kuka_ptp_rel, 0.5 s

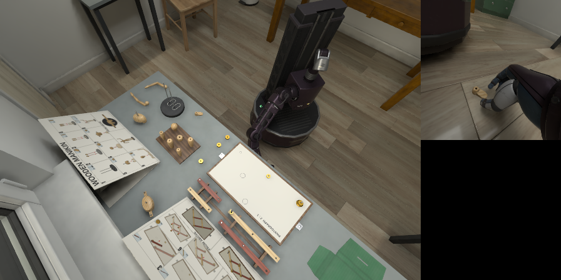R joints 42 51 -88 58 136 -56 -88, 353 -258 42, -38 15 -91, 36 93 0, 16, tips 13 19 104, 13 59 106, 6 37 62, -8 34 55, -18 33 49. Torso joints 42. Base. Camera 782 -823 1606, -44 11 -89, 27 96 -2

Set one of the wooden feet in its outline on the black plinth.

PTP_REL {A1 -3.75, A2 -1.01, A3 0.37, A4 1.68, A5 0.71, A6 5.22, A7 0.01}
GRIP(15.6)
